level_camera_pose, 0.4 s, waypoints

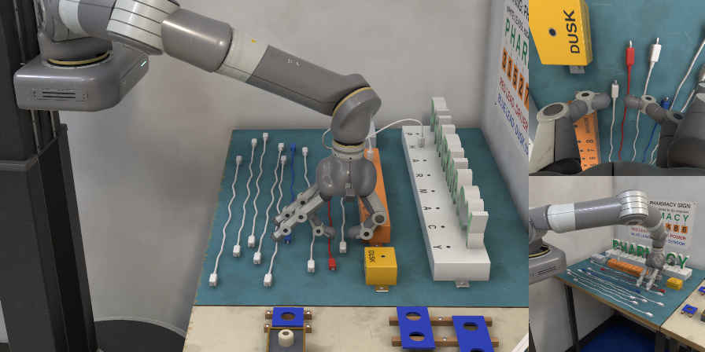R 124 829 1428, -5 100 0, -100 -5 7, 21, tips 0 -23 158, 30 125 157, 0 21 160, -30 125 157. Base. Camera 1660, -1 44 90, 100 3 0
R531707607495600500400495507021t500500500i500500500m500500500r500500500 B500500500

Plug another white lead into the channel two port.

R531712607491600501401491508021i500500501
